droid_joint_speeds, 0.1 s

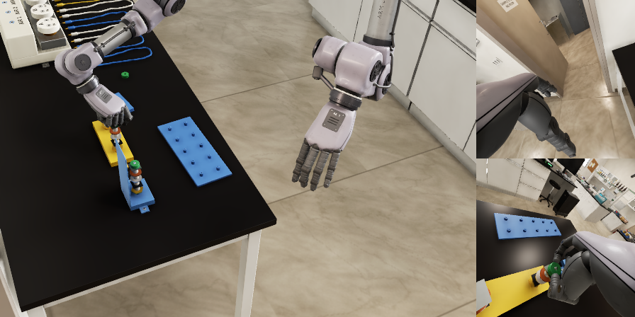R joints 19 19 57 52 -94 -115, 413 -355 124, 0 -1 -100, -21 98 -1, 9, tips 14 29 108, 22 62 109, 5 44 66, -12 41 58, -27 38 54. L joints 13 7 122 7 -98 4, 494 296 420, 0 0 -100, -100 0 0, 96, tips 15 12 123, 26 -105 124, 5 -106 125, -16 -106 122, -40 -102 103. Torso joints 718. Base. Camera 1338 603 1285, -62 -36 -70, -55 84 5

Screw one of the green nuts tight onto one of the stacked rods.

[-0.74, 0.19, 0.94, 0.30, 1.16, 1.87, 1.00, 0.000, 0.000, 0.000, 0.000, 0.000, 0.000, 0.000, 0.010, 0.001, 0.000, 0.000, 0.000, -0.001, 0.002, -0.012, 0.02, 0.01, -0.01, 0.00, 0.00, 0.00, 0.00, 0.000, 0.000, 0.000, 0.000, 0.000, 0.000, 0.000, 0.000, 0.000, 0.000, 0.000, 0.000, 0.000, 0.000, 0.000, 0.000, 0.000, 0.000, 0.00]
